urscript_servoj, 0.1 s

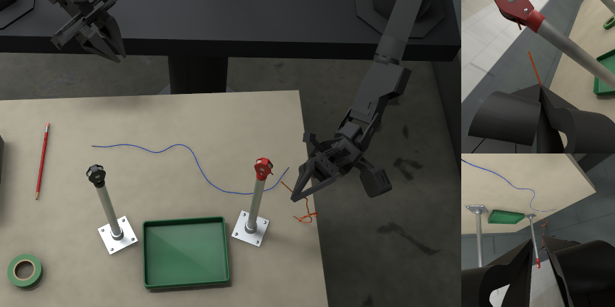R joints 51 -10 138 1 -10 -4, 327 -144 184, 56 68 -48, -79 61 -5, 14. L joints 21 29 96 150 38 -47, 630 179 217, 77 -63 -2, -22 -23 -95, 0. Camera 1031 22 1178, -45 4 -89, 1 100 4
servoj([0.8863, -0.1737, 2.4102, 0.0193, -0.1693, -0.0774]) # right
rq_move(202) # right
servoj([0.3744, 0.5050, 1.6770, 2.6129, 0.6561, -0.8210]) # left
rq_move(255) # left

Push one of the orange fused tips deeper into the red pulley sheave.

servoj([0.3679, 0.4886, 1.6751, 2.6037, 0.6323, -0.8238]) # left
